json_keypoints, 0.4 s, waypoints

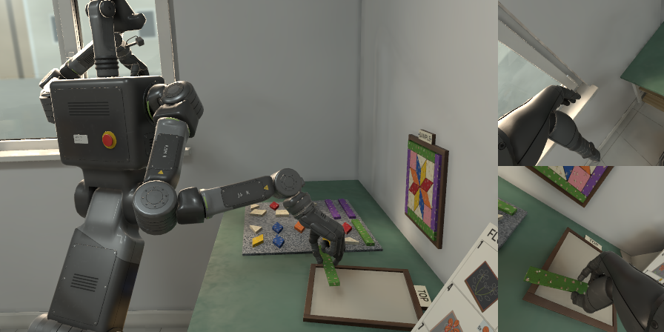R -20 -629 63, 1 1 -100, 9 -100 -1, 12, tips 15 28 124, 15 65 125, 7 44 71, -10 41 63, -22 40 57. L 386 200 478, 0 0 -100, -100 0 0, 96, tips 15 12 123, 21 -106 124, 4 -106 125, -13 -107 122, -28 -104 102. Base. Camera -929 -822 527, 89 39 -23, 39 -92 -4
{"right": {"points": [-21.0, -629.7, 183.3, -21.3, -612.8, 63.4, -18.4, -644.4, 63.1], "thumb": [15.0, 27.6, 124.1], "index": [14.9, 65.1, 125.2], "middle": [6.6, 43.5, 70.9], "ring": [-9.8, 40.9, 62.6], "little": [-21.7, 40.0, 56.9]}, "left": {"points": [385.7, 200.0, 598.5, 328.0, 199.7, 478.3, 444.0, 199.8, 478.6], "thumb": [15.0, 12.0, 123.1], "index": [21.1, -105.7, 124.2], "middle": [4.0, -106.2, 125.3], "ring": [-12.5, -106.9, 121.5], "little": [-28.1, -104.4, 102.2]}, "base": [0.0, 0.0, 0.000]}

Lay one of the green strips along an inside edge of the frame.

{"right": {"points": [-73.3, -659.3, 164.4, -71.2, -648.6, 44.5, -73.6, -668.4, 44.3], "thumb": [14.8, 30.6, 123.5], "index": [15.0, 62.8, 124.7], "middle": [6.5, 43.4, 70.7], "ring": [-9.8, 40.6, 62.6], "little": [-21.4, 39.5, 57.3]}, "left": {"points": [386.1, 199.6, 598.4, 328.2, 199.4, 478.4, 444.2, 199.4, 478.5]}, "base": [0.1, 0.1, 0.001]}
